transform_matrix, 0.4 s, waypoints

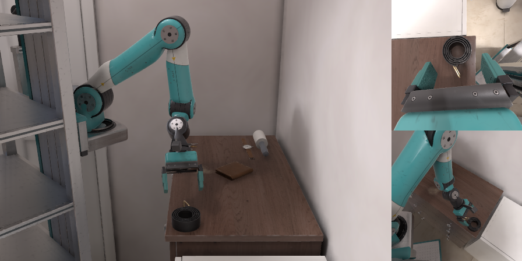R 285 -474 99, -41 -54 -73, -80 60 0, 94. Camera -469 -1294 683, 66 67 -34, 71 -70 -1
matrix: -0.438 -0.801 -0.408 0.285 -0.589 0.599 -0.543 -0.474 0.679 0.002 -0.734 0.099; gripper: 0.094

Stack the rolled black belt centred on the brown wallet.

matrix: -0.460 -0.778 -0.428 0.273 -0.572 0.628 -0.527 -0.490 0.679 0.002 -0.734 0.090
